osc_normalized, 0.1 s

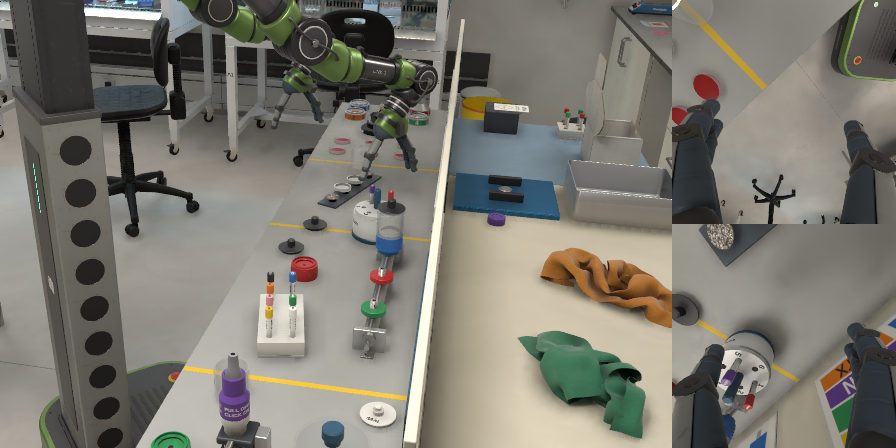R 600 -221 945, 0 0 -100, 100 0 0, 126, tips 0 -75 146, 12 74 147, -12 74 147. L 600 221 945, 0 0 -100, -100 0 0, 126, tips 0 75 145, 12 -74 147, -12 -74 147. Base. Camera -470 -1593 1622, 50 75 -43, 84 -54 3

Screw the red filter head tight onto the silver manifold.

[-0.002, 0.007, -0.002, 0.002, -0.005, 0.007, -1.00, 0.000, 0.012, 0.003, 0.000, -0.009, 0.003, 0.000, -0.009, 0.003, 0.000, -0.006, -0.002, 0.000, 0.002, -0.007, -1.00, 0.000, -0.015, 0.003, 0.000, 0.012, 0.003, 0.000, 0.012, 0.003, 0.000, 0.000, 0.000]
